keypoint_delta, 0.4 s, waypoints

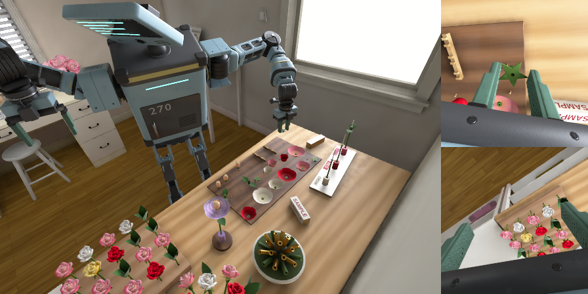R -531 348 533, 0 100 0, 93 0 37, 110. L 266 690 957, 0 100 0, 91 0 41, 34. Base. Camera 780, -6 63 77, 100 9 0

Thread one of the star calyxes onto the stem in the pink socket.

R500500500 L572444464498501497504501504 B500500500
